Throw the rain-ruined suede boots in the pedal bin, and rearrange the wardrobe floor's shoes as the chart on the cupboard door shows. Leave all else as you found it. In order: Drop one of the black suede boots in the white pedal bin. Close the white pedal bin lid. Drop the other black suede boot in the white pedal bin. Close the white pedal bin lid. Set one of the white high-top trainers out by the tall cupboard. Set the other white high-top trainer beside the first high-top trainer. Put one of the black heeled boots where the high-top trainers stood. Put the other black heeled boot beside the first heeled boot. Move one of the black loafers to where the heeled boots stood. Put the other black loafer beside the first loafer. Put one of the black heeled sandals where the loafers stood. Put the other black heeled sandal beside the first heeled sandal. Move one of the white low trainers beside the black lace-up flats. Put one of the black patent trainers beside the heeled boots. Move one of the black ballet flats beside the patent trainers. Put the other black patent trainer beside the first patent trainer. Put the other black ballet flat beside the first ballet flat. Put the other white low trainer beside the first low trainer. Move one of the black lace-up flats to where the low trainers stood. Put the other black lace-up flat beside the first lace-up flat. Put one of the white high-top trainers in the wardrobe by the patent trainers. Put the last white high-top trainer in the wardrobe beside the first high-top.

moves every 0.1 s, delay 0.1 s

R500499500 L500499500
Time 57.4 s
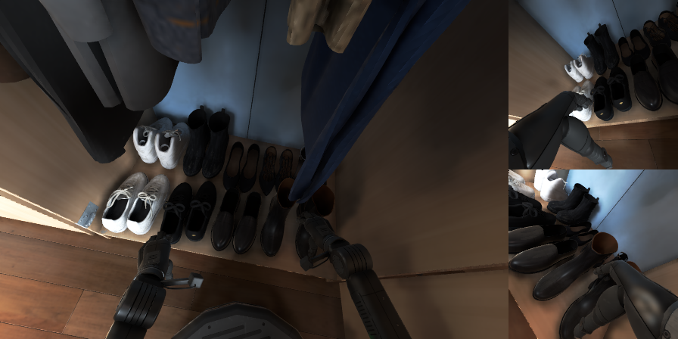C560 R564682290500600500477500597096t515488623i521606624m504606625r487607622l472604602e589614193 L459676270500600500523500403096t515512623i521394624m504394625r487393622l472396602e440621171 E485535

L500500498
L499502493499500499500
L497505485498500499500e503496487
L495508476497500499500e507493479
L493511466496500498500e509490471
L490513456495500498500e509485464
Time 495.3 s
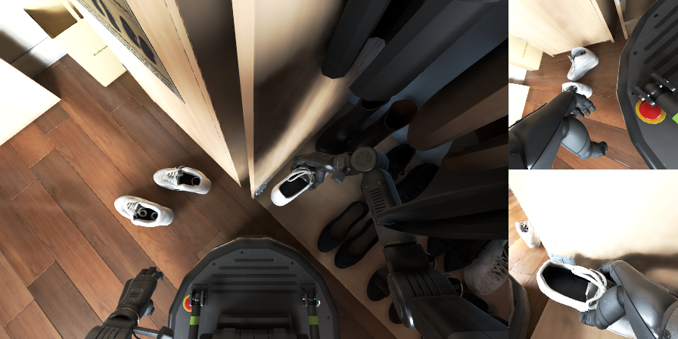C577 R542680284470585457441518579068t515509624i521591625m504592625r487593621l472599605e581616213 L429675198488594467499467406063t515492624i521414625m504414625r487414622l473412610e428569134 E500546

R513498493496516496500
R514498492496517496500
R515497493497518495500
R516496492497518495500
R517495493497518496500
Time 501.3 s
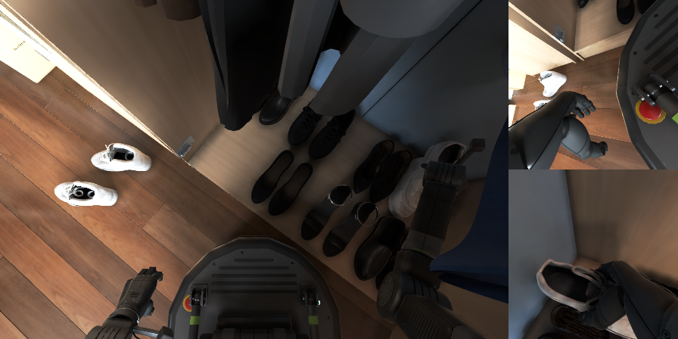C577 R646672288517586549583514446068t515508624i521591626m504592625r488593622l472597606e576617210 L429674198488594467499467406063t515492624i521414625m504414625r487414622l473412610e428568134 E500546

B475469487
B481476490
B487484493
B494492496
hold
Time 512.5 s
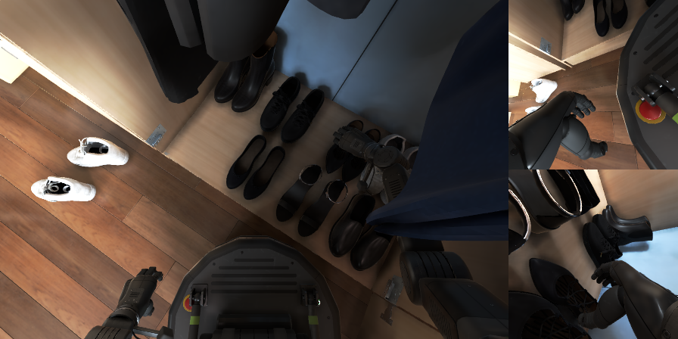C577 R588694320532586539416507554071t515504625i521590625m504590625r488590622l473592608e586613223 L429674198488594467499467406063t515492624i521414625m504414625r487414622l473412610e428568134 E500546

R500512503500500501500
R501517503
R502519504
R503520505
R504519505
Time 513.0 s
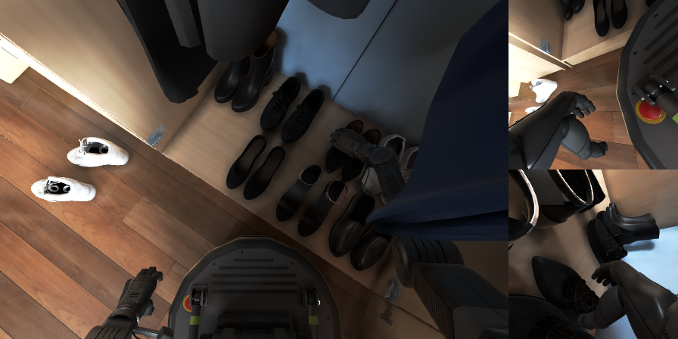C577 R588702322532587539416507554072t515503625i521590625m504590625r488590622l473593608e582612232 L429674198488594467499467406063t515492624i521414625m504414625r487414622l473412610e428568134 E500546

R504517503
R501512502
R499506500
R499501499
R500499499
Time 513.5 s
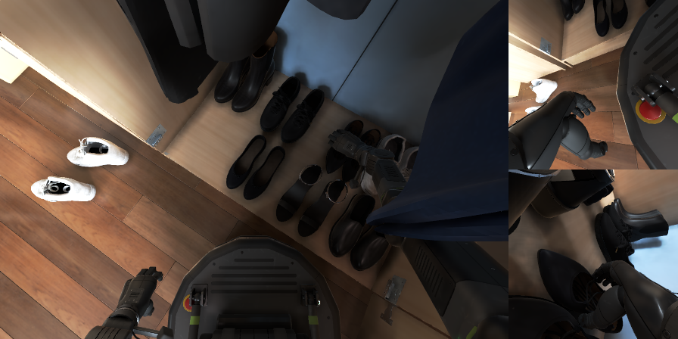C577 R589710324532587539416506554071t515504625i521590625m504590625r488590622l473593608e578606248 L429674198488594467499467406063t515492624i521414625m504414625r487414622l473412610e428568134 E500546

Rt501501500i500496500m500497500r500498500l500494501
Rt501503500i500493500m500495500r500496500l500492501
Rr500496500l500493501
Rt500504500i500494500m500495500r500496500l500495500
Rt500499500i500494500m500495500r500495500l500495500
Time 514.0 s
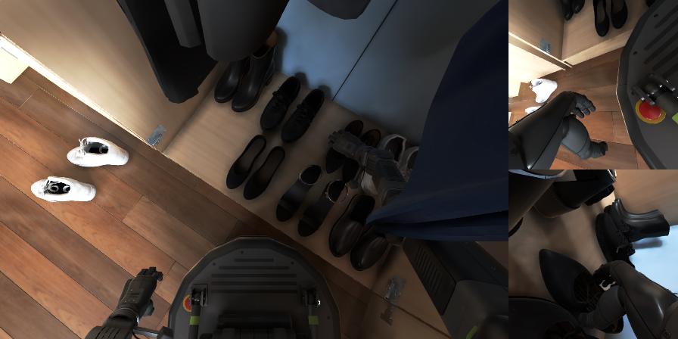C577 R589710323532587538416507554065t515506625i521584625m504586625r488587622l473585609e578606248 L429674198488594467499467406063t515492624i521414625m504414625r487414622l473412610e428568134 E500546

Ri500499500m500495500r500495500l500495500
Rm500495500r500495500l500495500
Rm500495500r500495500l500495500
Rm500495500r500495500l500495500
Ri500499500m499500500r500495500l499500500
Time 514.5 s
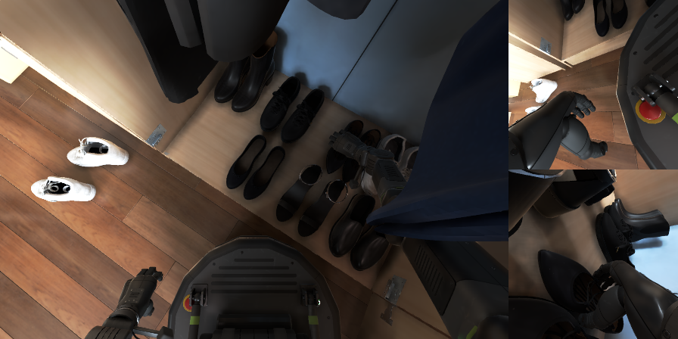C577 R589710323532587539416507554061t515504625i521582625m504579625r488580622l473577609e578606248 L429674198488594467499467406063t515492624i521414625m504414625r487414622l473412610e428568134 E500546

Rt501516500i500492500m500497499
Rt502533496i499484498m500493498
Rt503543491i499479496m500489497l500501500
Rt503540491i499478496m500488497
Rt503541490i500473495m500483496r500493498l500496500
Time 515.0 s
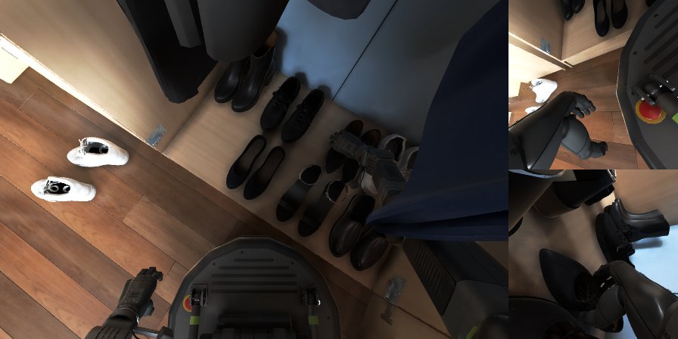C577 R589710323532587539416507554054t515510625i521580625m504578625r488575622l472577609e578606248 L429674198488594467499467406063t515492624i521414625m504414625r487414622l473412610e428568134 E500546

Rt503539489i500472494m501481495l500494500
Rt503539489i500472494r500493499l500494500
R501498500t503540488i499475494m501484496
R501493499
R500487498501500499500
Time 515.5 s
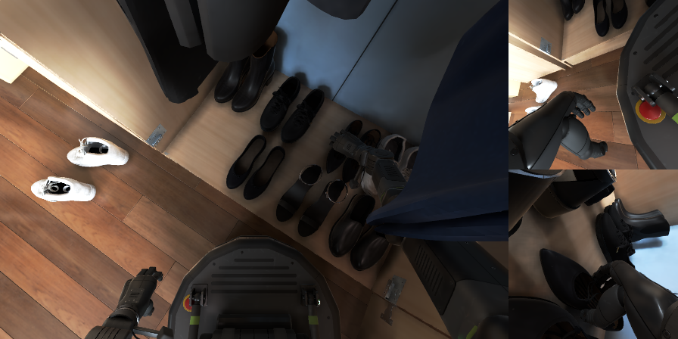C577 R589710323532587538416507554047t515513625i521576625m504574625r487571621l472571609e578606248 L429674198488594467499467406063t515492624i521414625m504414625r487414622l473412610e428568134 E500546

R497480496r500495499
R496474496
R496468495
R496461496
R497454497
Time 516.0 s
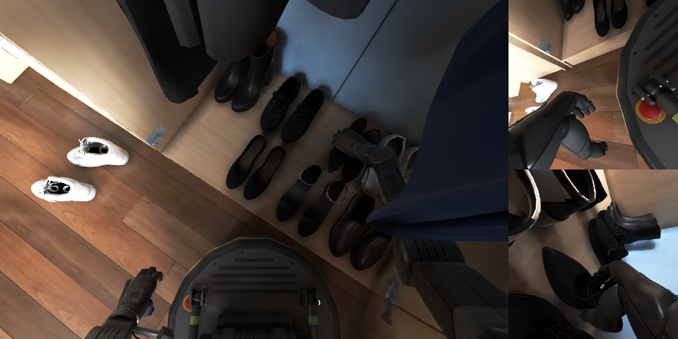C577 R588699321533586539416508554047t516513624i521576625m504574626r487570621l472571609e584612229 L429674198488594467499467406063t515492624i521414625m504414625r487414622l473412610e428568134 E500546

R497451497
R498451498
R498453499e510497485
R499460499e507498490
R500468499t500540488e506498494
